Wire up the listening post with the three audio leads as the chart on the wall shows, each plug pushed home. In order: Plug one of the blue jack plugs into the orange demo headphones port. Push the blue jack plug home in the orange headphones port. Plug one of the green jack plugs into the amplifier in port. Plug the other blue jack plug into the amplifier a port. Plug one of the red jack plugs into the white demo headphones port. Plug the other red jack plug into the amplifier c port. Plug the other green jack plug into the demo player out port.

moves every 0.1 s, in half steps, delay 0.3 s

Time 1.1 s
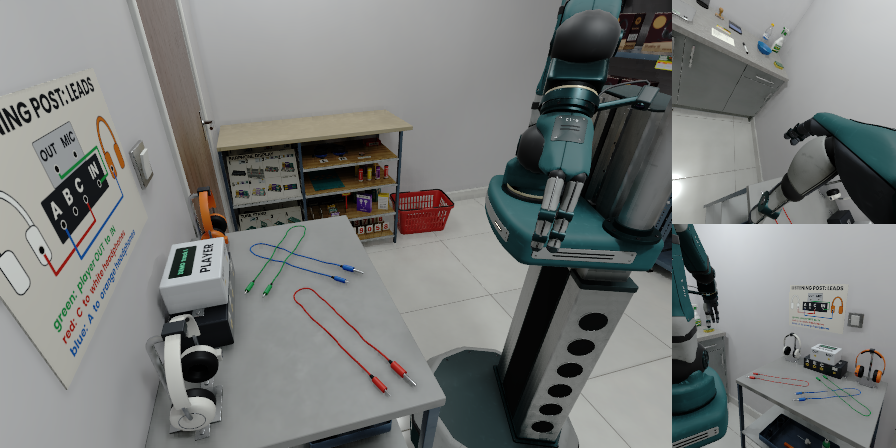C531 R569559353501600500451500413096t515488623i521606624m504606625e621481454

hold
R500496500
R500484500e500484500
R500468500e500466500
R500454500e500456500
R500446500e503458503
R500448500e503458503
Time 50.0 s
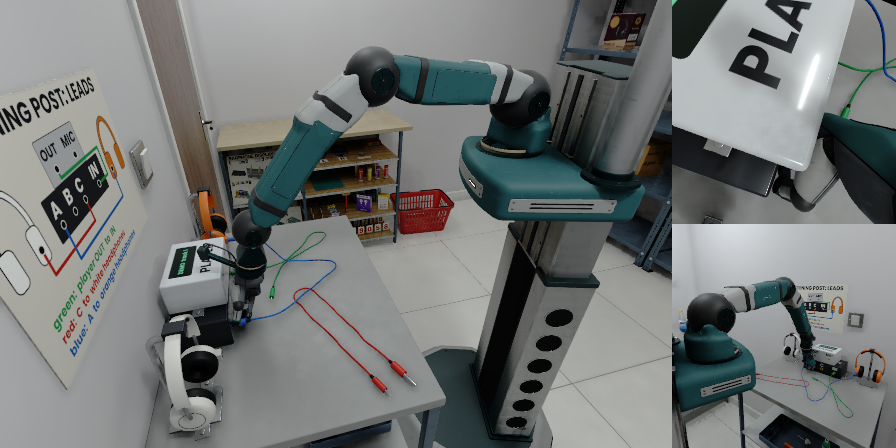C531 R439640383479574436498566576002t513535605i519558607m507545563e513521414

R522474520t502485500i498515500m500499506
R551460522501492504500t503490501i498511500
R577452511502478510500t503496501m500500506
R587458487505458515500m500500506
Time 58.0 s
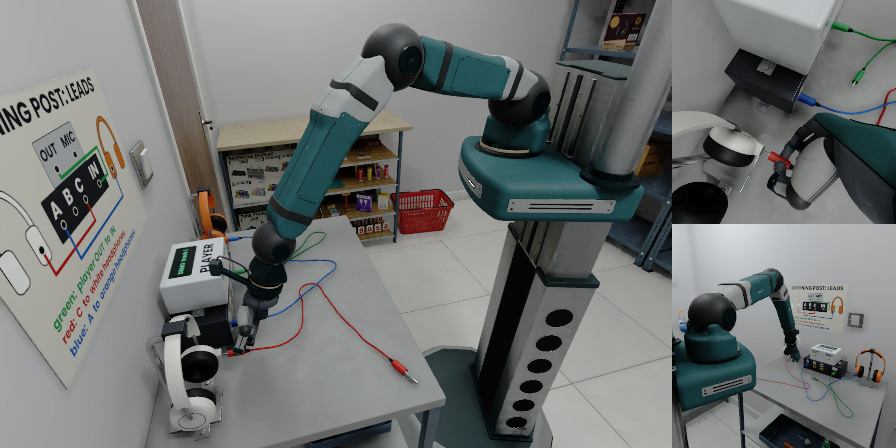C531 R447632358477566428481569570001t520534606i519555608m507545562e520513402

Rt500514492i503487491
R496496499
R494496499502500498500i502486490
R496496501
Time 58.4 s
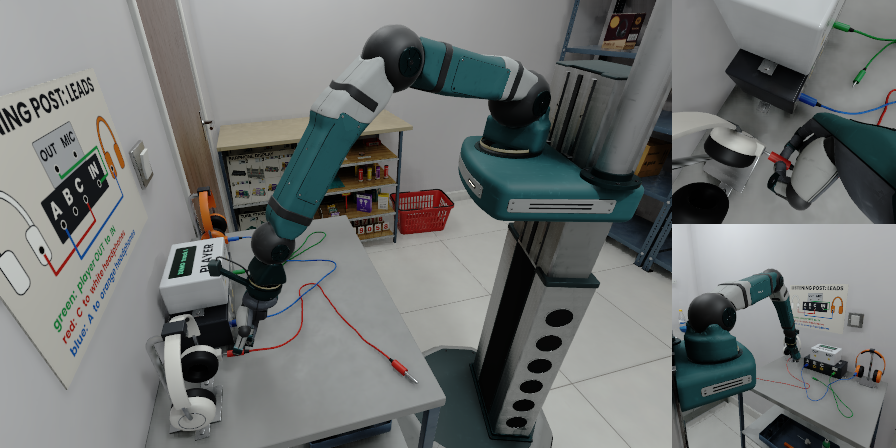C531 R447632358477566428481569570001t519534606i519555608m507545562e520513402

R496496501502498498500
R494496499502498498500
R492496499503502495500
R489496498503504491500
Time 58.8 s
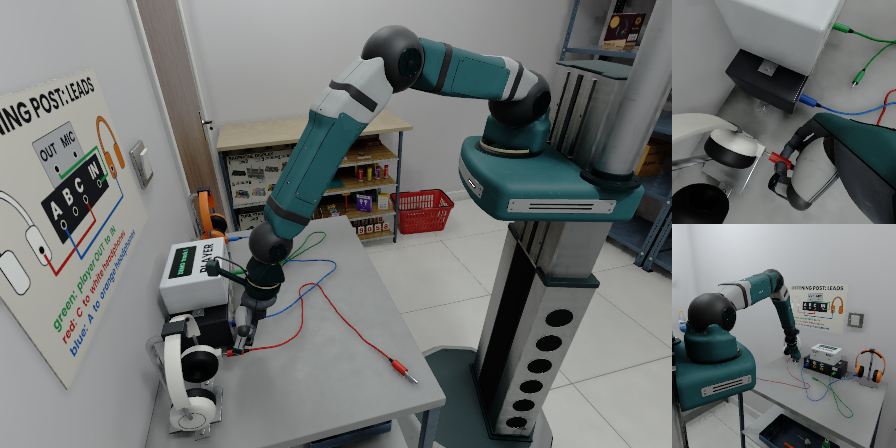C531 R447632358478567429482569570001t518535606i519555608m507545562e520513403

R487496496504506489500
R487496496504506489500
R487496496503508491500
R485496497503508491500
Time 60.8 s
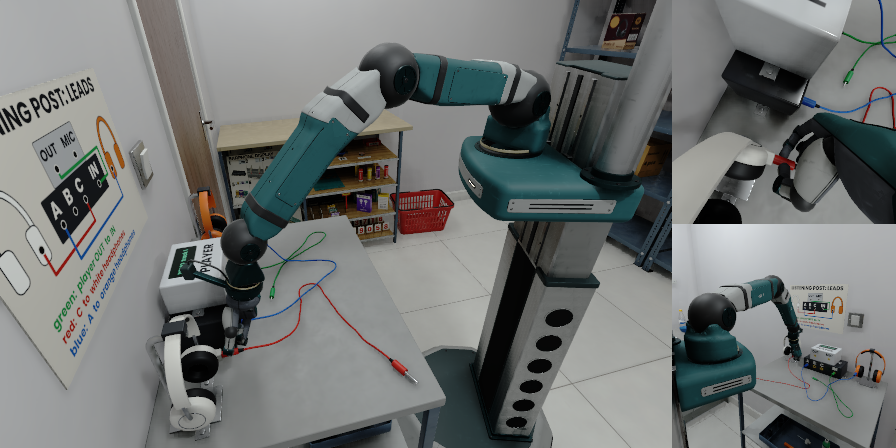C531 R443631357481573434499567574001t514535606i519556608m507545562e518519402

R550460532501490504500t501492500i498513500m500500506
R579454531500474510500t502497500m499500506
R595460520501456518500m499500505
R595472508504444522500m500499505
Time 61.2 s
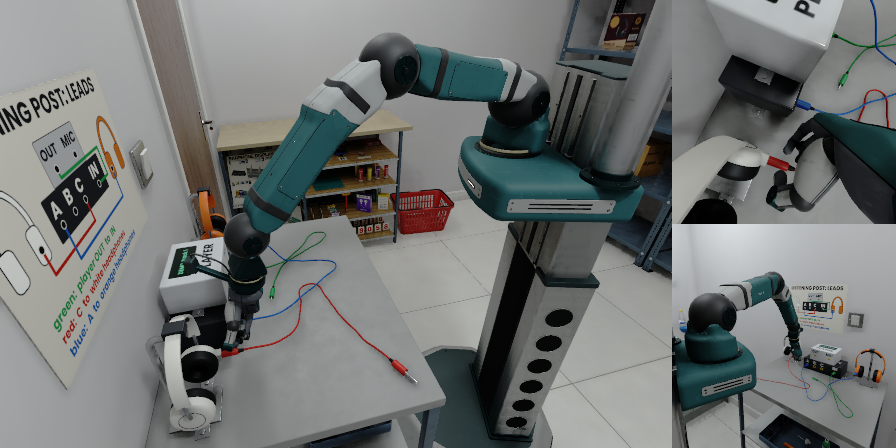C531 R445629360481573434499567574020t514522606i517570608m507544566e519514403

R591482500506438525500
R591488498507436527500
R593492498509436529500
R593494496509436529500
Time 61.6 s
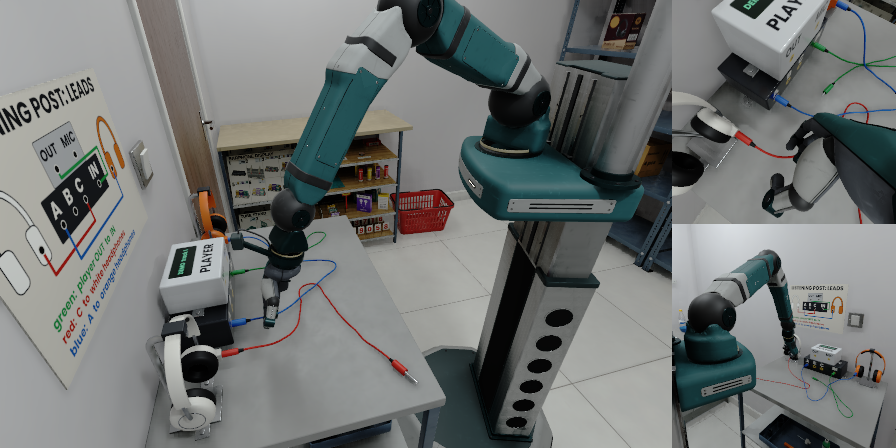C531 R464621364491571431470565570026t516519606i516575608m506544573e527495406

R592498494511438530500
R592498492511438530500
R592500494513438530500
R592500492514440532500
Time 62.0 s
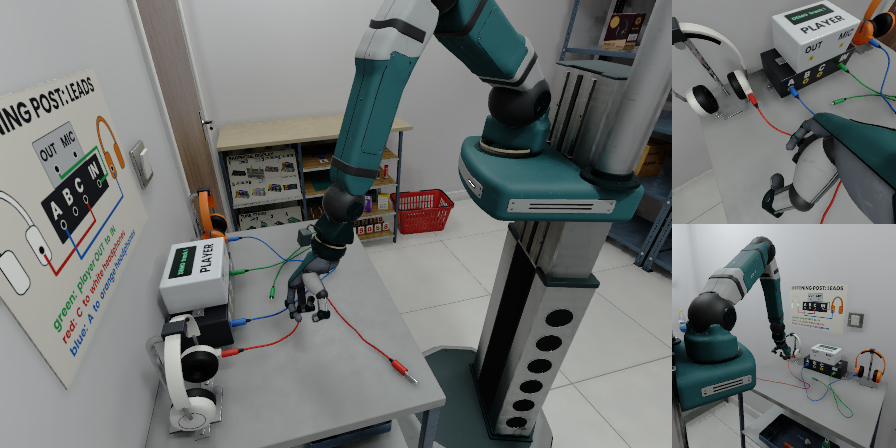C531 R483619365507576435429550550025t516519606i516575608m507544574e534486405

R592512492512440534500
R588526491512442534500
R576558493511450530500
R562584493510458525500
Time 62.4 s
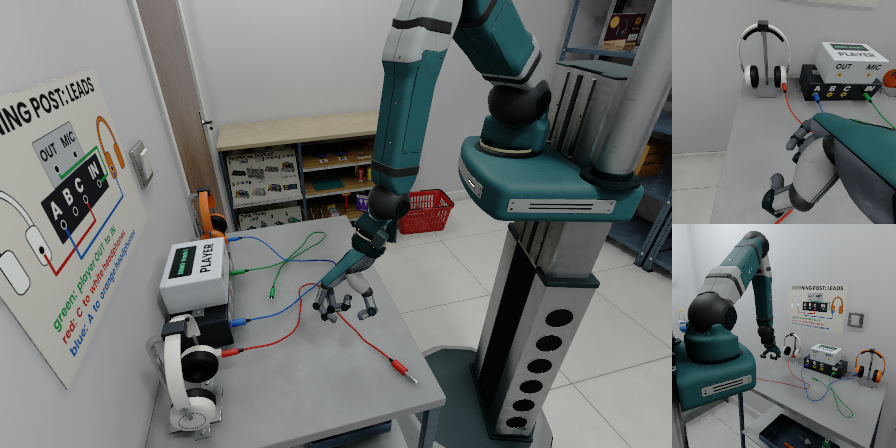C531 R502619365515584448405528516025t516519606i516575608m507544574e539483402

R542584495507470517500
R524564496504482511500
R512536498501492506500
hold
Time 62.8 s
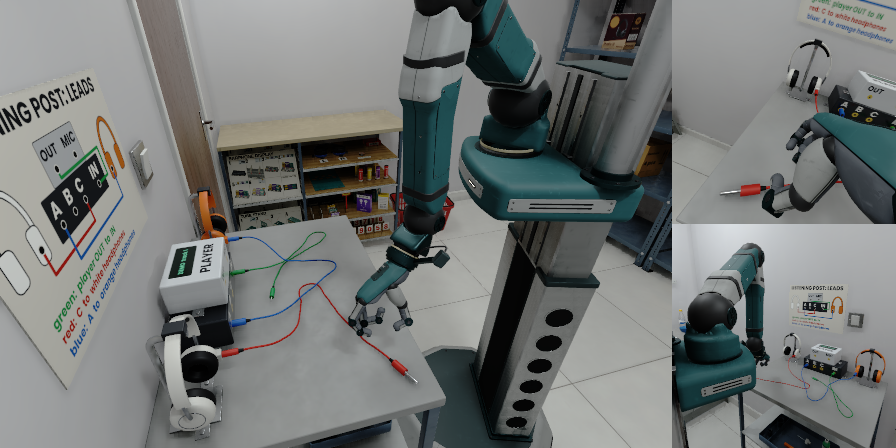C531 R517630365513591461402506481025t516519606i516575608m507544574e537494393

hold
hold
R506512489500498500500t501505500i501495500
R511524480500494500500
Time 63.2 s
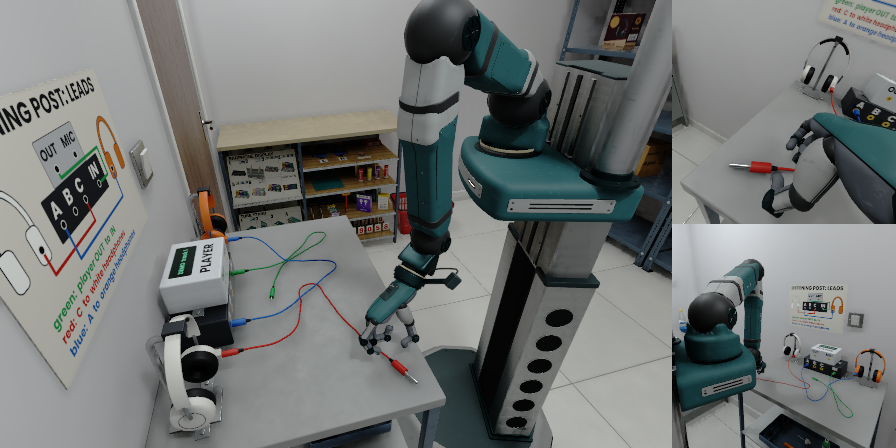C531 R520639364511593464404500473025t516519606i516575608m507544574e534504388

R512530478500494500500i501495500
R509526480500494500500i500495500
R504520489i500495500
R501514496t500502500i500495500
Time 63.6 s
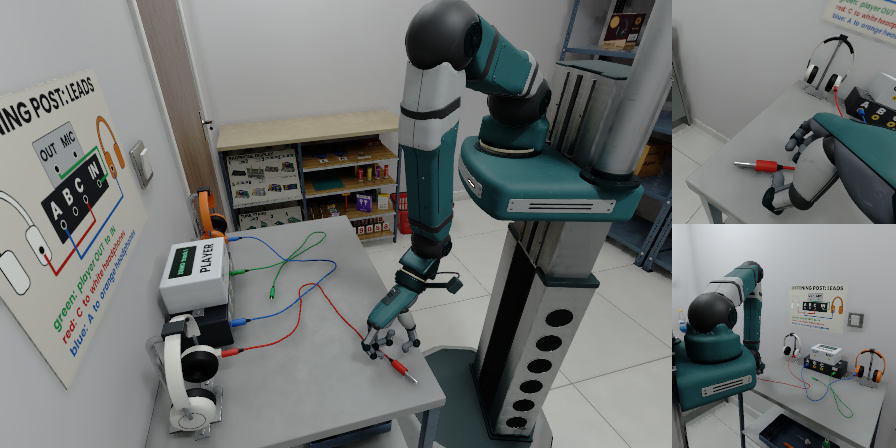C531 R521641362511593464404501471021t517522606i517572608m507544574e535506386

R502508500t500503500i501495500
Rt500504500i500495500
Rt500504500i500495500
Rt500504500i500495500
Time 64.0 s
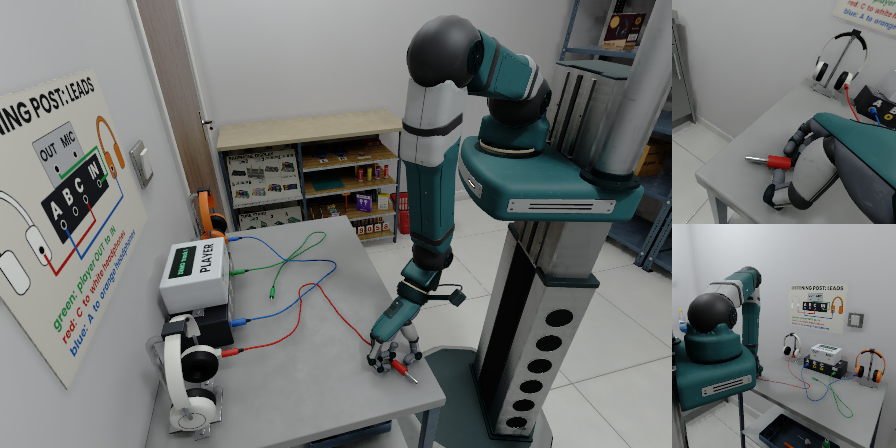C531 R522646359512593464405501469015t517524606i517566608m507544574e535511383

Ri501495500
Rt501503500i501495500
Rt500501499i500498499
Rt501506496i501494496m500500498
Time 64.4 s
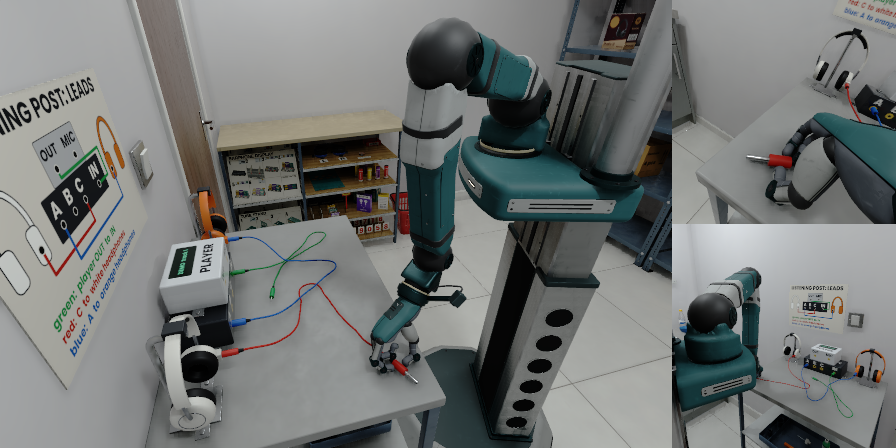C531 R523646359512593464405501469008t517529607i518560608m507544574e535511383

Rt501512494i502490493m500500497
Rt501513494i502489493m500500497
Ri503487493m500500497
Rt501513494m500500497
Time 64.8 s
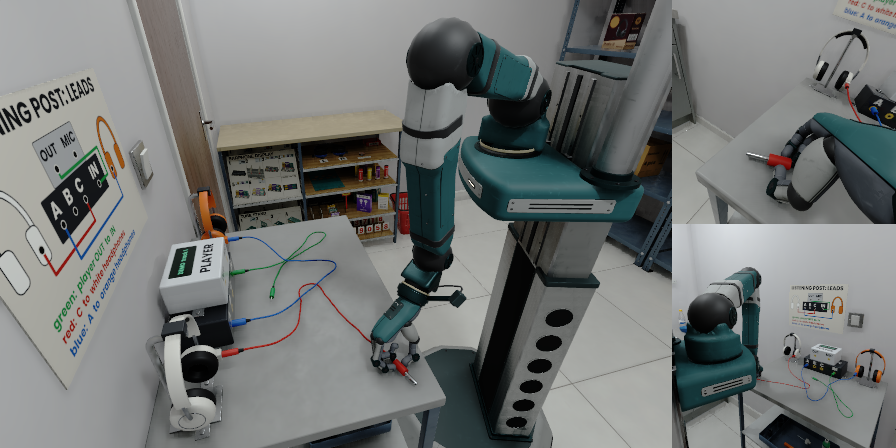C531 R523646359512593464405501469005t518531606i518557607m507544574e535511383

Rt500513494m500500497
Ri503486492m500500497
R500498500
R498480500500504498500m500500497
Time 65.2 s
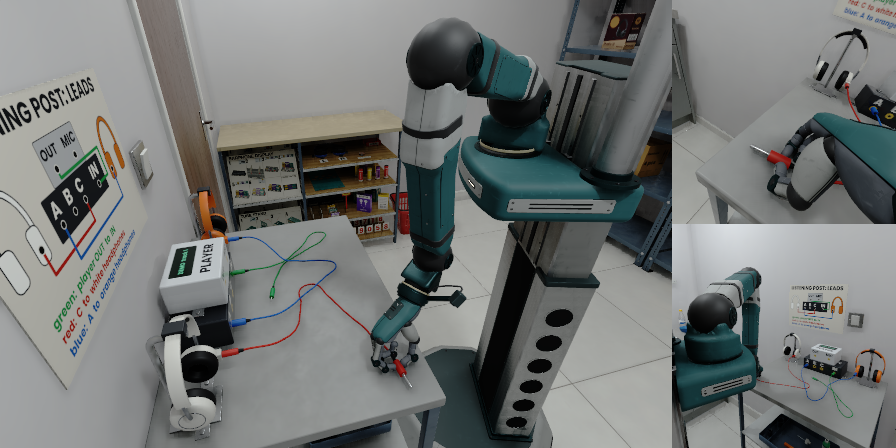C531 R523646359512593464405501469002t519533606i518557607m507544570e535511383

R496456503497508492500
R486426513496520487500t500513493m500500497
R470408526495530481500
R445410544494542477500
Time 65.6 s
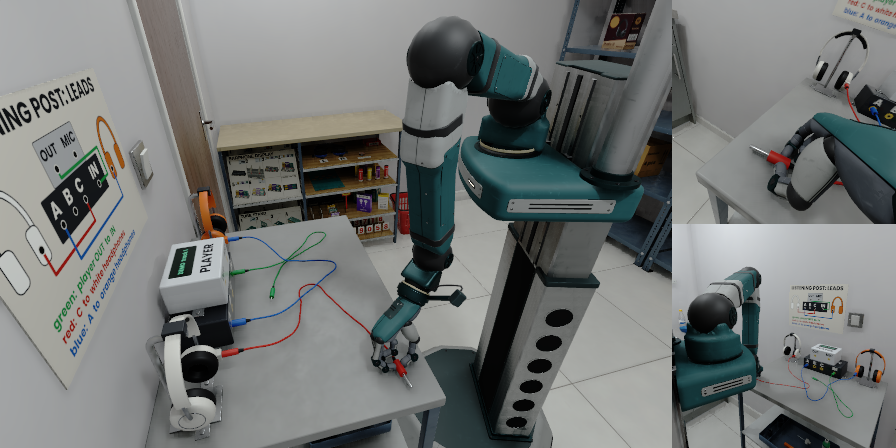C531 R522645359513592464405501470002t518533607i518557608m507544567e535510383

R424426562494552475500m500501498
R412448575492558475500
R406464580492560477500
R403482582492560477500
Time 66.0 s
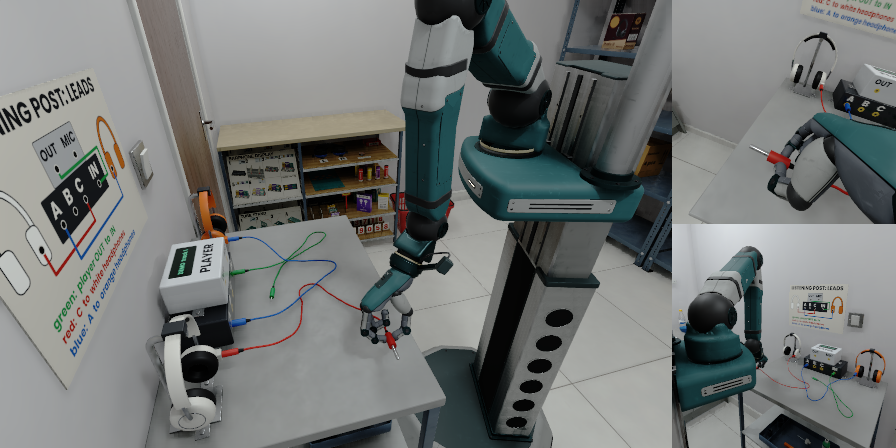C531 R516628364516589457401512490002t518533607i518557608m507544564e538491394

R401494584490560477500
R400500589490560479500
R400502591490560479500
R398506591490560479500
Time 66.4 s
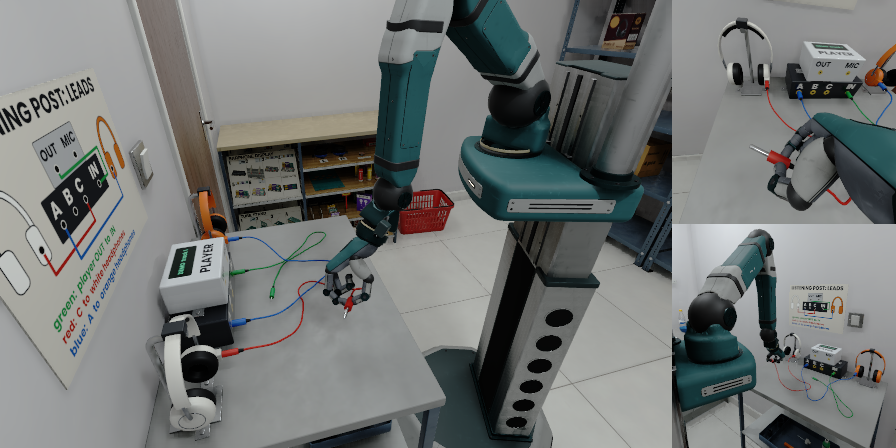C531 R498620378510584446409530529002t519533607i518557608m507545562e535482409

R398516591489560482500
R402536586489556484500
R408554579491550483500
R418564565493542485500
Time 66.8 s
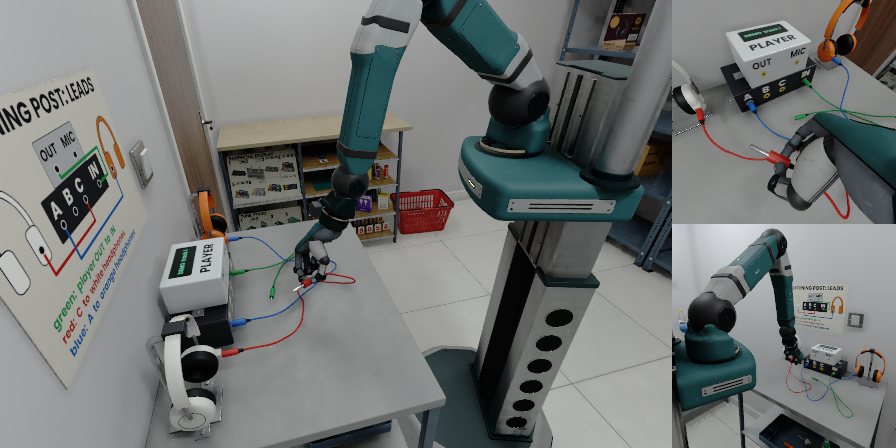C531 R477619394498579438435546560002t519533607i518557608m507545562e529484420

R429562547494534489500
R439554525495522495500
R448544507497514496500
R459534499497508496500
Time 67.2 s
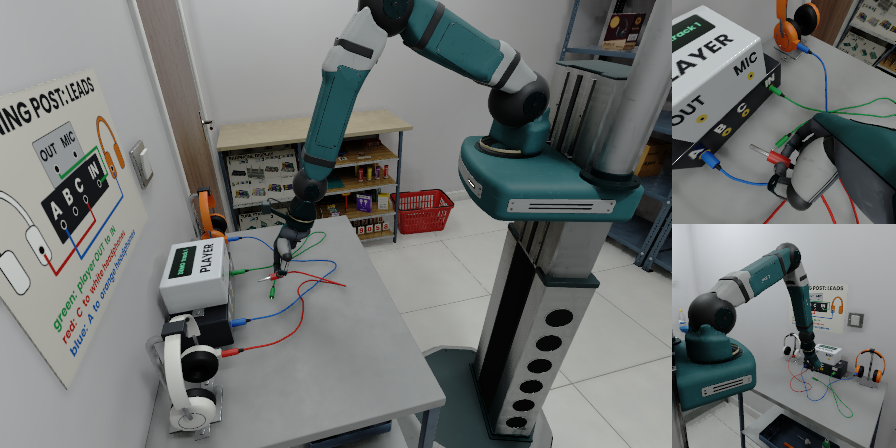C531 R458629409484575436466557575002t519533607i518557608m507545562e519496428

R469522499
R484512501500502500500
hold
hold
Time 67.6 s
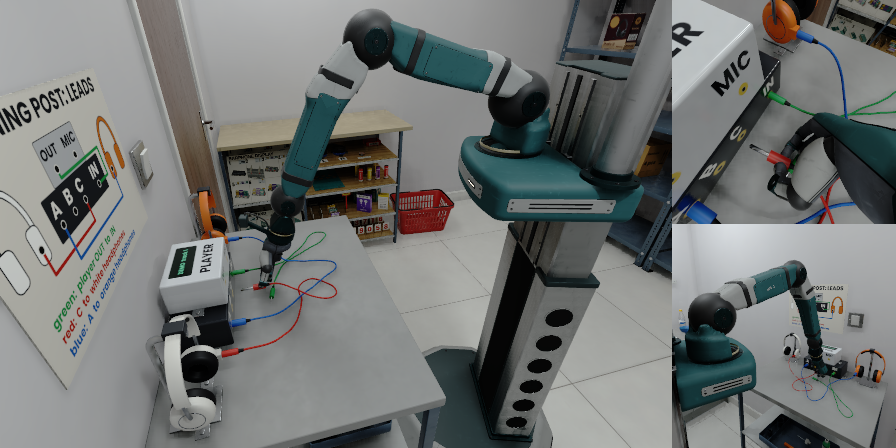C531 R447639411480575437478560577002t519533607i518557608m507545562e513508429

hold
R496496501
R492494501
R488496502
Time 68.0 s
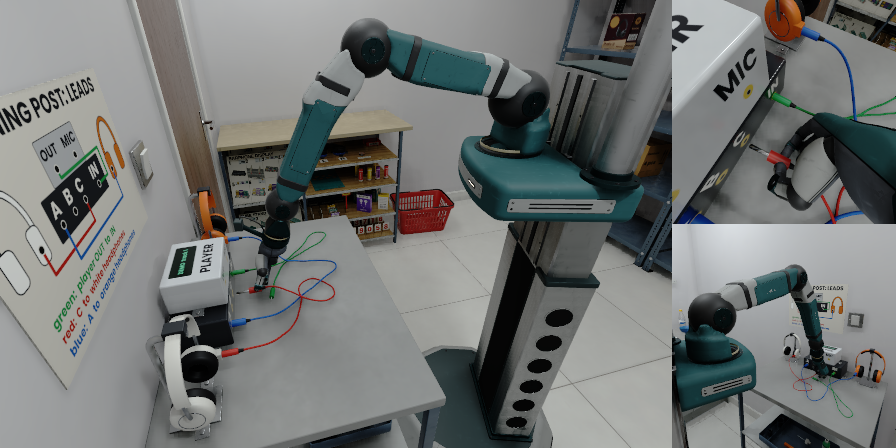C531 R445640411480575437479560577002t519533607i518557608m507545562e512510429

R488498500
R486500499
R485500497
hold
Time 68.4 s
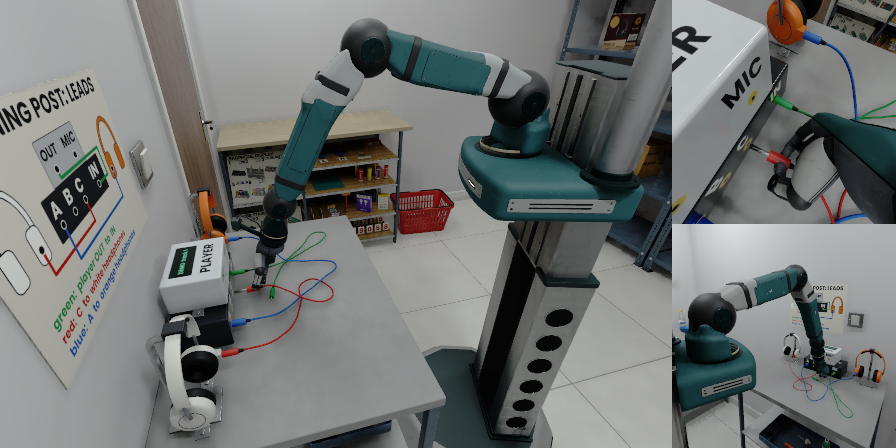C531 R443639411479575437479560577002t519533607i518557608m507545562e512511429

hold
hold
hold
R499500496t499514492i503485490
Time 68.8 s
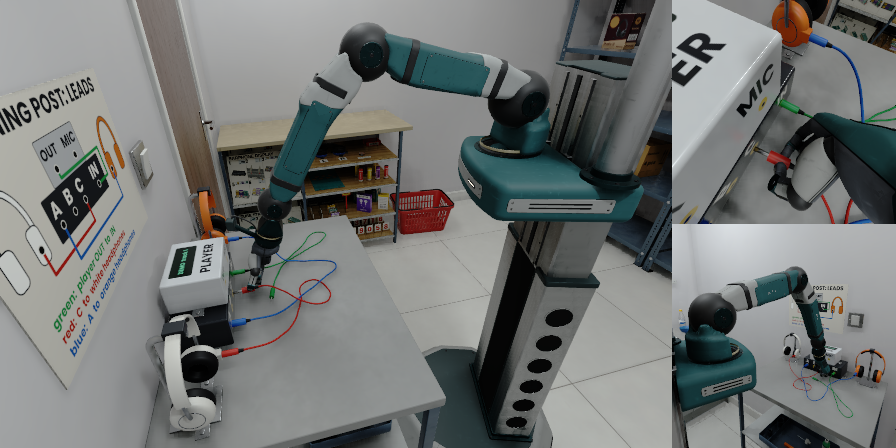C531 R441640411480575437479560577002t518533607i518557608m507545562e512512429

R497502494
R495500493500502500500
R495498495
R491498495
R489498496500502500500
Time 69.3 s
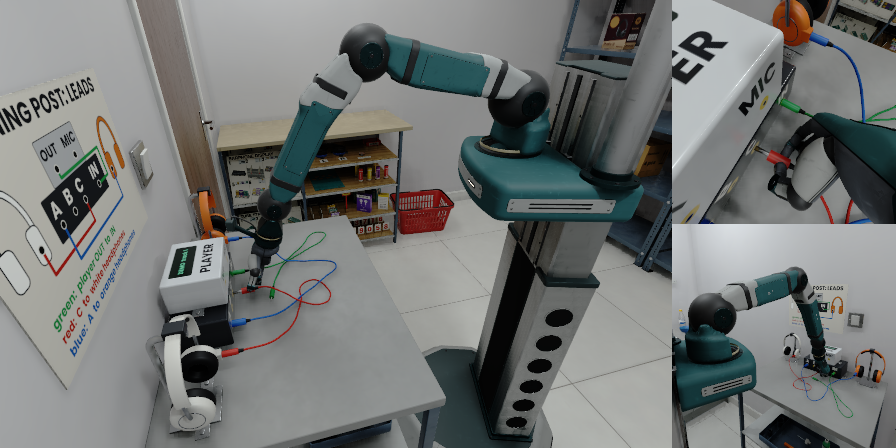C531 R440640410480575437479560577002t518533607i519557608m507545562e511513429

R489498496500506498500
R489496496499508494500
R489498496499508492500
R489498496499510492500
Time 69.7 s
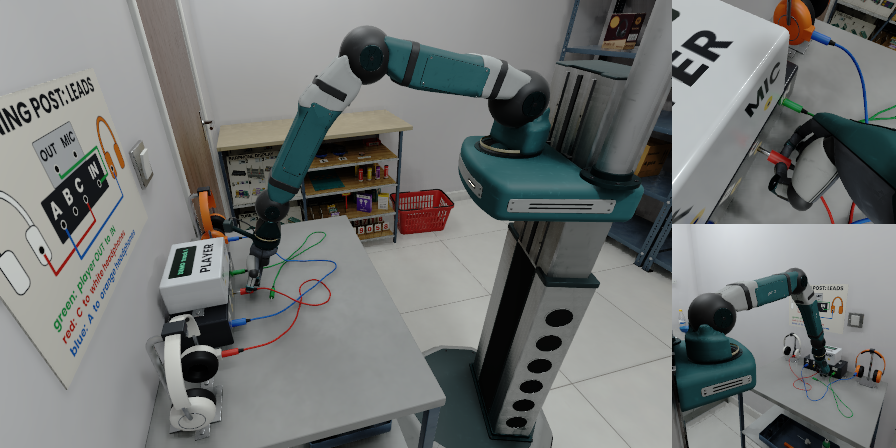C531 R440640410479574437481561577002t517534606i519557608m507545562e511513428

R489496496499510492500
R487496496499510494500
R485496495499508494500
R483496495499506496500
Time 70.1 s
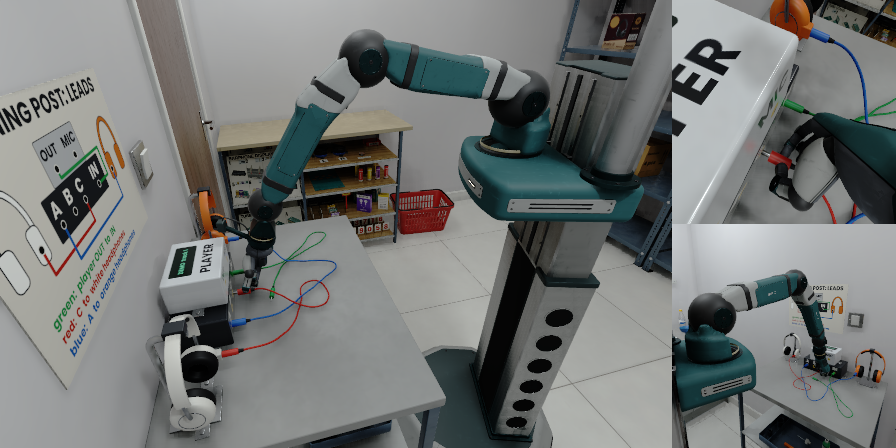C531 R438640409479575437489562578002t516534606i519557608m507545562e511515428

R481498495500504498500
R481498495t505512493
R479498496
R477498494
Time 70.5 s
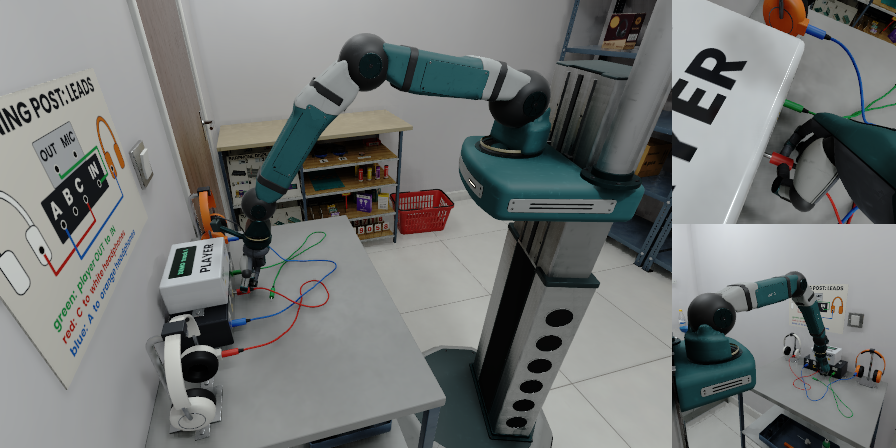C531 R437639409479575438497563578002t514534606i519558608m507545562e510517428

R479496496
R483496495
R485496497
hold
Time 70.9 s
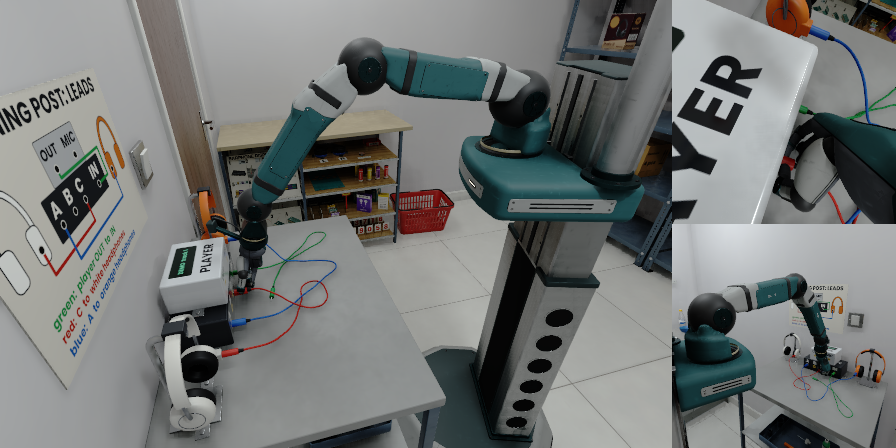C531 R435640408478575438498563577001t513535606i519557608m507545562e510518427

hold
R492496499t504506497i501491495
R498496500t501500500i500499500
Rt500498500i500502500
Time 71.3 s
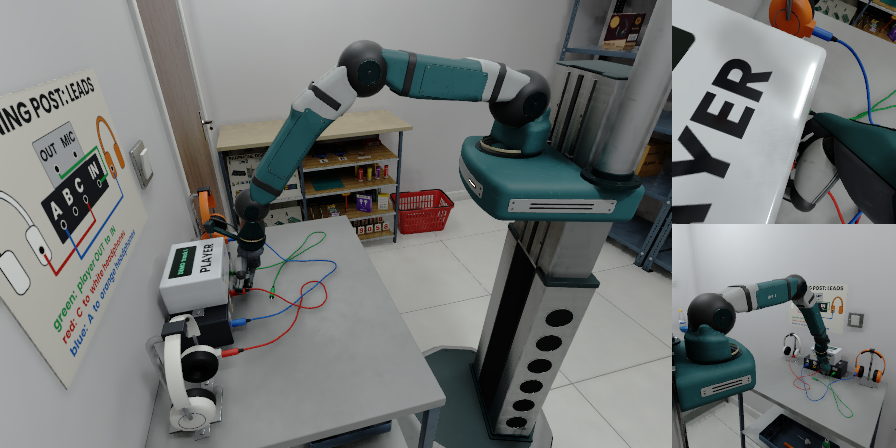C531 R434640408479575438498563577001t513535606i519558608m507545562e510519427

R498496502t499495500i500504500
R506486511500502500500t499489500i499511499m500499503
R520472521t501487500i498516498m500499507
R540458531503492506500t503491501i498511499m500499509
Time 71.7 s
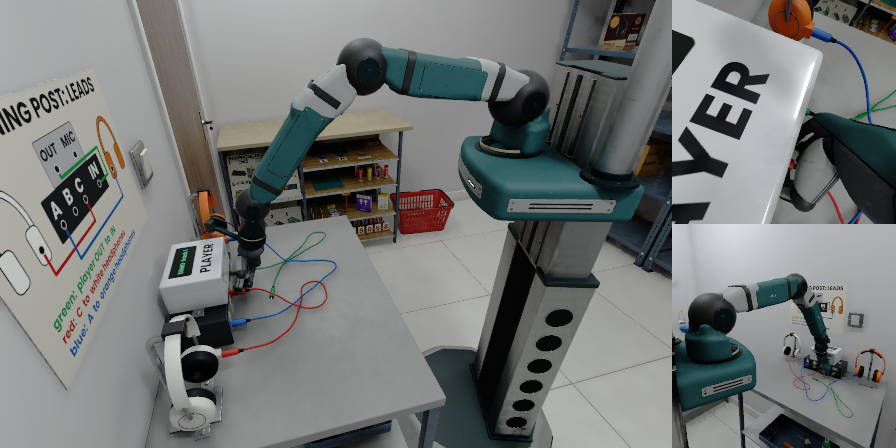C531 R434639408478575438497563577004t513534606i519560609m507545562e510518427

R553452535504478511500
R543458527509462519500t502499500i499500500m499500505
R527472516512450524500t501500500
R516484509517444527500t501500500m500500502
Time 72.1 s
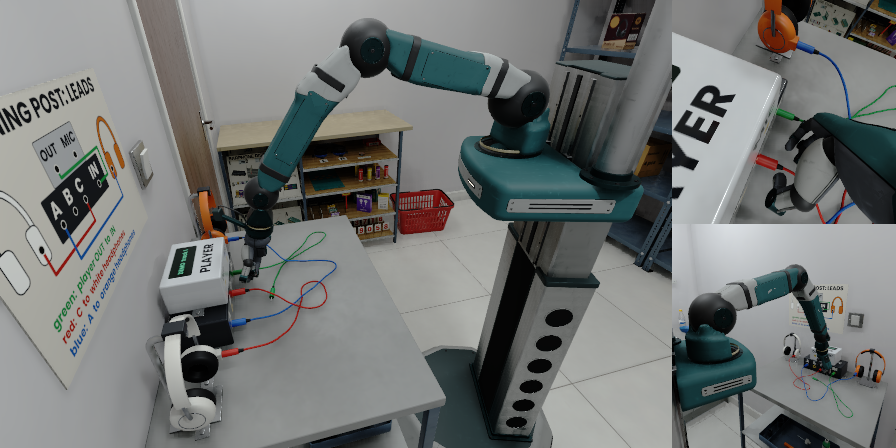C531 R439633413478575438493562578022t514521606i517574607m507543570e512510429

R513492506521444529500
R513494504523444528500m500500501
R515498503526446530500
R515502503528448530500
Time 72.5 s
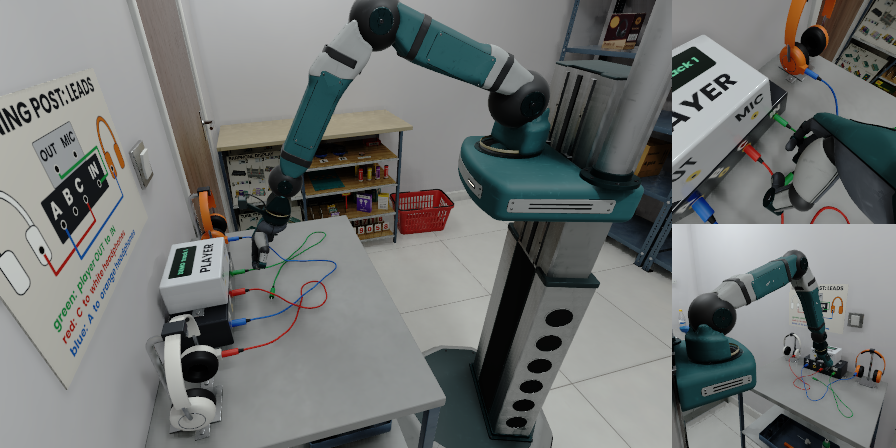C531 R445627416486578439455550574023t516521606i517573607m506543573e516500433

R517510503530450529500
R521530504529454527500
R525548506529460523500
R521554506521474517500
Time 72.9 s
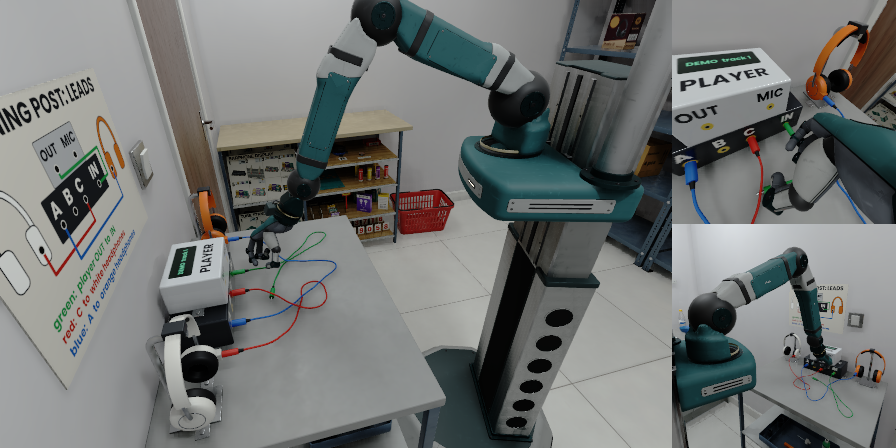C531 R449627418490587451421524557023t516521607i517573607m506543574e517498433

R515546505512486510500
R509528503505494505500
hold
hold
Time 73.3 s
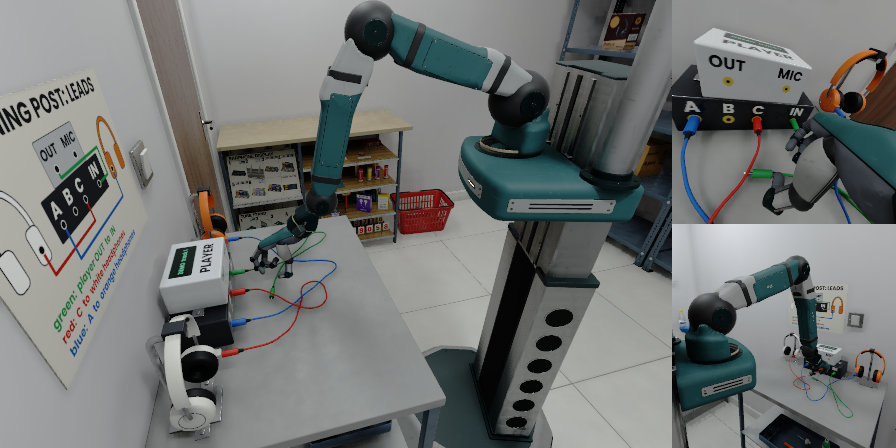C531 R453637420488593464407502538023t516521607i517573607m506543574e514504433

hold
R496512491500498500500t501505500i501495500
R493522481500496500500
R492528477500496500500
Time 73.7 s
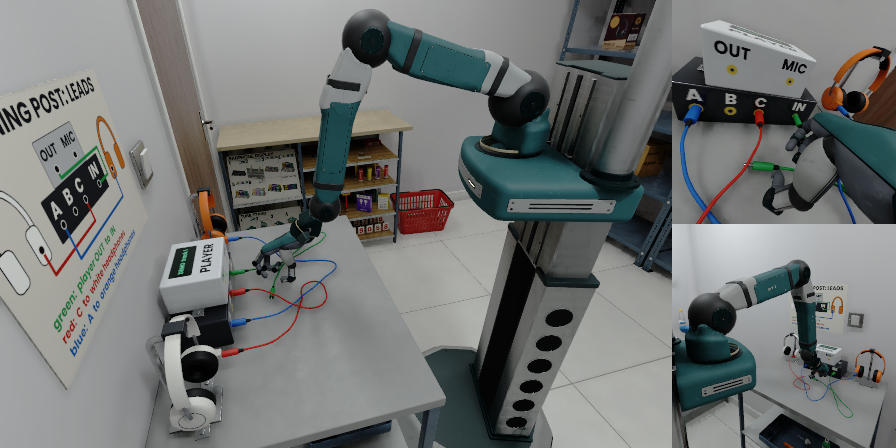C531 R453639420487593465407500536023t516521607i517573607m506543574e513507433

R493526483i500495500
R496520491500498500500t500501500
R499514496t499497500i500495500
Ri500495500
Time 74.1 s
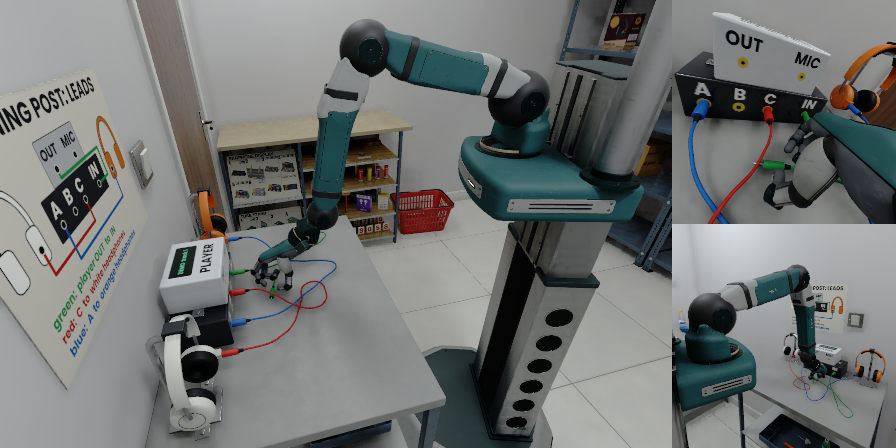C531 R452644416488593465406500534016t517525607i517569607m506543574e512511431

R500504500i501495500
Rt500498500i501495500
Ri500495500
Ri500495500
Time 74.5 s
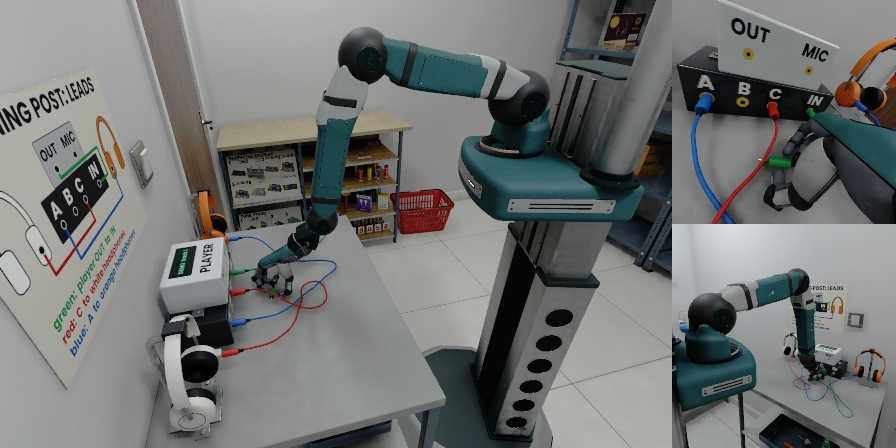C531 R452646416488593465406500533015t516523607i518563608m506543574e511514431

Ri500495500
Ri500495500
Ri501495500
Rt500501500i500499500
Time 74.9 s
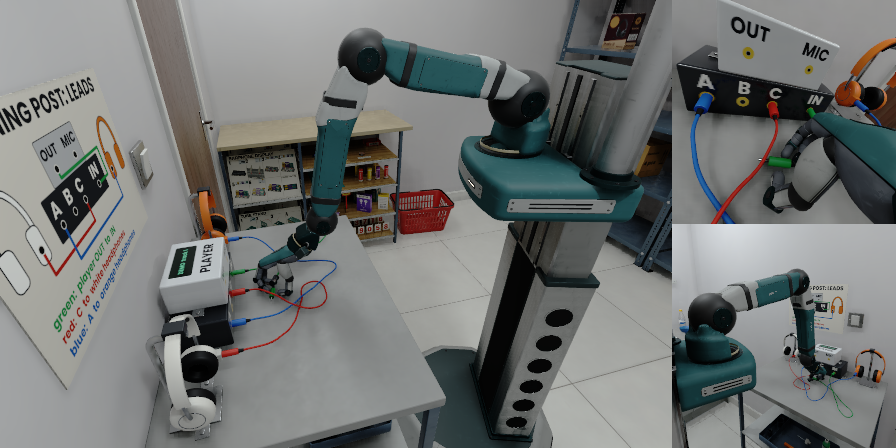C531 R452646416488593465406500533013t517522607i518558608m506543574e511514431

Rt501505499i501497498m500500499
Rt501505500i500497500m500501500
Rt501505500
Rt500505500m500500501
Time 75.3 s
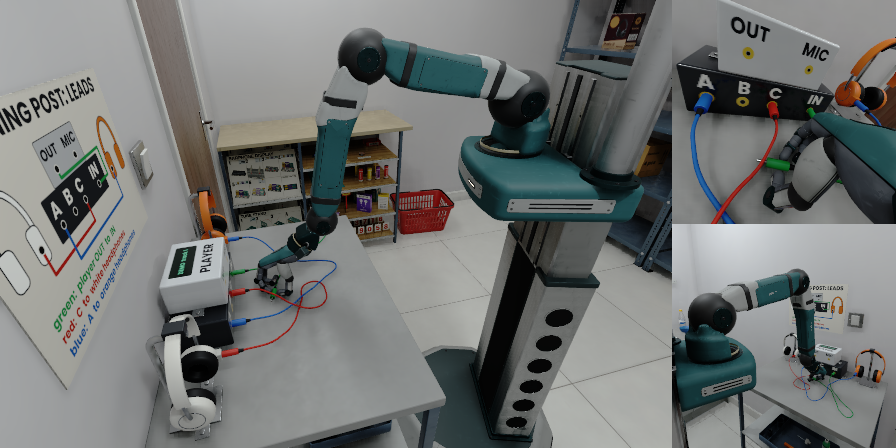C531 R452646416488593465406500533011t517523607i519554608m506543574e511514431

Rt500502499i501498498
Rt500506497i501493495m500500498
Rt500509495i502489492m500500497
Rt500510496m500500497
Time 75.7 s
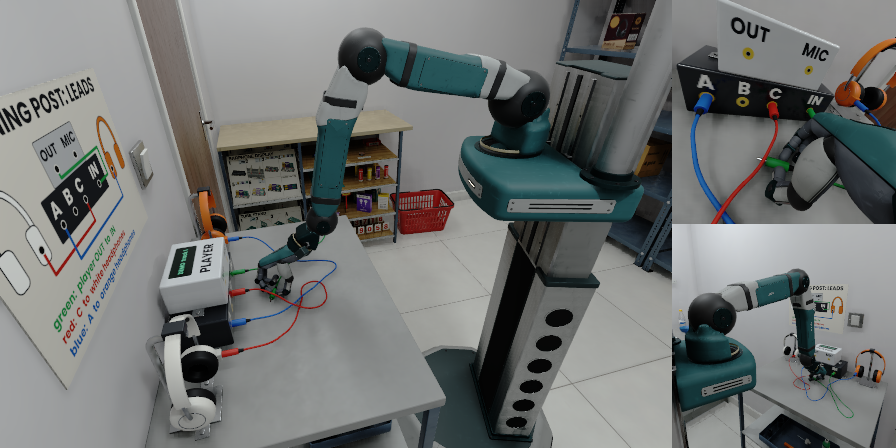C531 R452646416488593465406500533004t518529607i519552609m506544574e511514431

Ri503488492m500500497
Rt499507495m500500497
R501498508500502500500m500500497
R504494522500504500500m500500497
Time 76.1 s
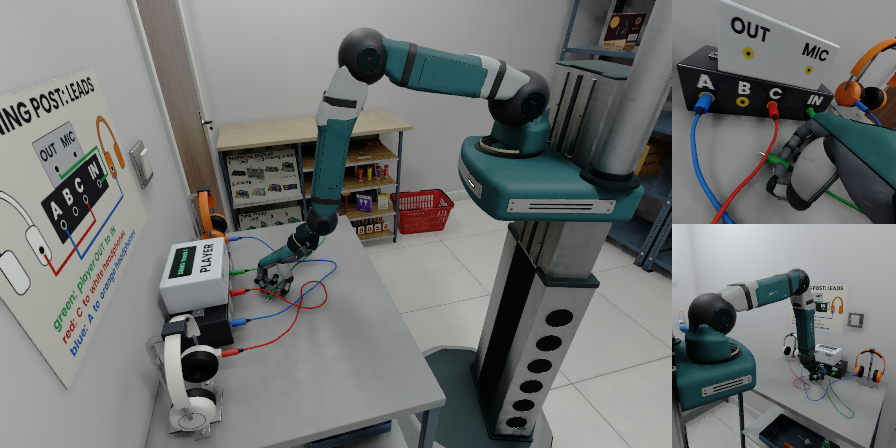C531 R452646416488593465406500533001t519532607i520553609m506544571e511514431

R504478534496510499500
R504452536491518495500m500500497
R502434520482528489500
R502432498473536483500m500500497
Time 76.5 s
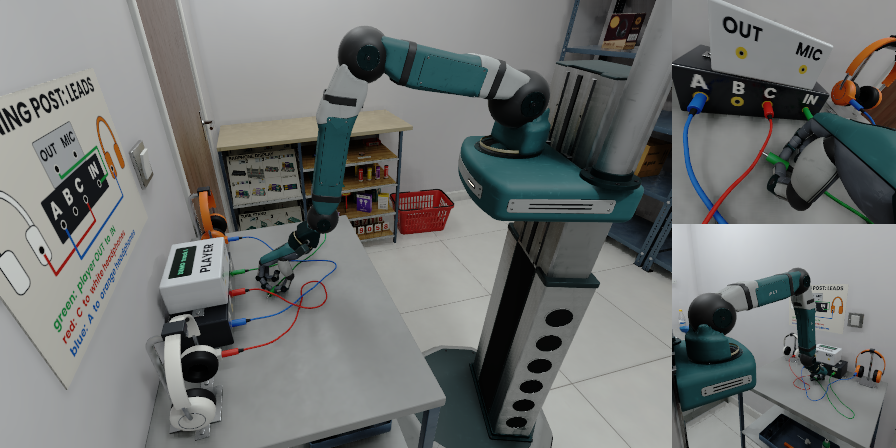C531 R452645418487593465406500535000t519533607i519553609m506544568e511513432

R500442478466542478500
R500456464465544476500
R503470457468542477500t498506495i503487490m500501499
R502476455470542477500
